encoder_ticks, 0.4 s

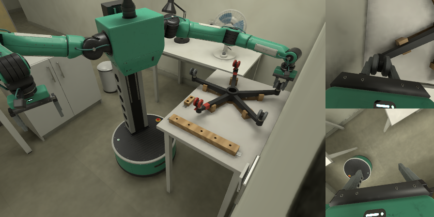R joints 15 108 -6 107 110 -93 14, 422 -558 344, 0 0 -100, 0 -100 0, 110. L joints 66 58 -61 52 -105 89 99, 646 656 99, 0 1 -100, -95 -30 0, 41. Torso joints 623. Base. Camera 1083 -469 820, -64 40 -66, 56 83 -4
2214,3281,1975,3269,3296,992,2213,110,2799,2706,1356,2639,849,3059,3170,41,623,0,0,2048

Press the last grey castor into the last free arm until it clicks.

2220,3282,1971,3270,3297,990,2212,110,2801,2713,1359,2654,853,3063,3176,30,623,0,0,2048
